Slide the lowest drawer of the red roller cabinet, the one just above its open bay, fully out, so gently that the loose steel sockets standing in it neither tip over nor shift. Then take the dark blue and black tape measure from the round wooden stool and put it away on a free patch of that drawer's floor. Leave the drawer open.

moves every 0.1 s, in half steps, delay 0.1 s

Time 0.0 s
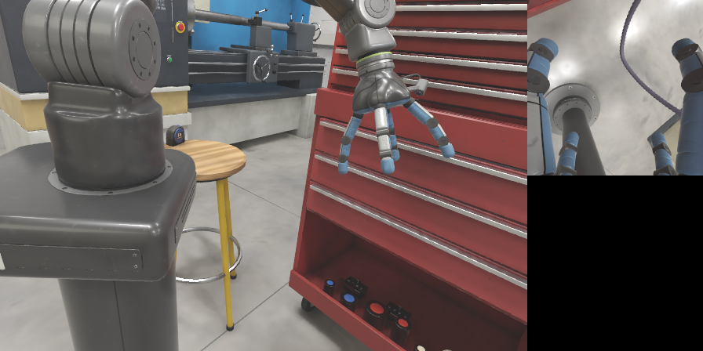C523 R561541380528590468456483412150t500414647i586500647m500586647r414500647e464439403

hold
R506502500499498499500t500506500i494500500m500494500r506500500
R516504501496494496500t500512500i489500500m500489500r511500500
R528510503493486493500t500511500i489500500m500489500r511500500
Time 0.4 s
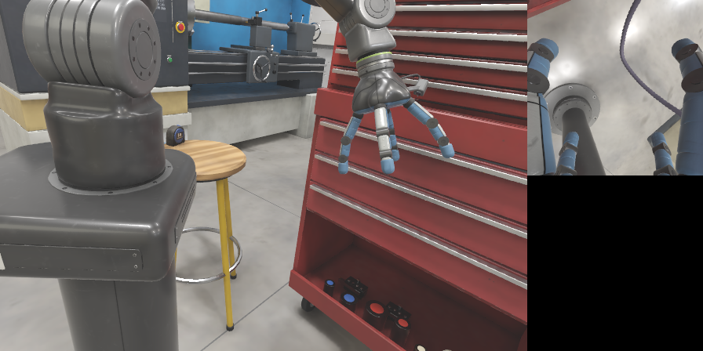C523 R561541380529590468456482412147t500418647i582500647m500582647r418500647e464439404

R540518506489478489500t500509499i490500499m500490499r510500499
R547530510486470486500t500506500i489500500m500489500r511500500
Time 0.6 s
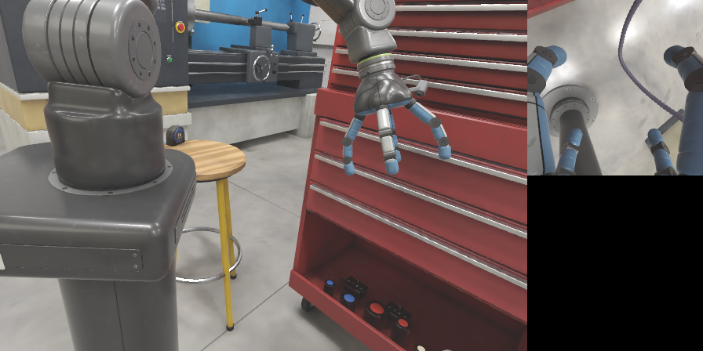C523 R564542380531589467459481411132t500426647i574500647m500574647r426500647e465440405

R550542518484464484500t500505500i489500500m500489500r511500500
R550556521483458483500t500505500i488500500m500488500r512500500
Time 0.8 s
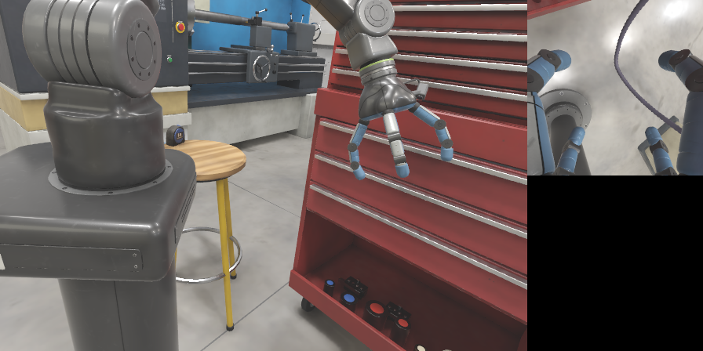C523 R568544381538586466466479408121t500430647i567500647m500567647r433500647e467443408

R547564524484456484500t500507500i489500500m500489500r511500500
R540572525486454483500t500508500i489500500m500489500r511500500
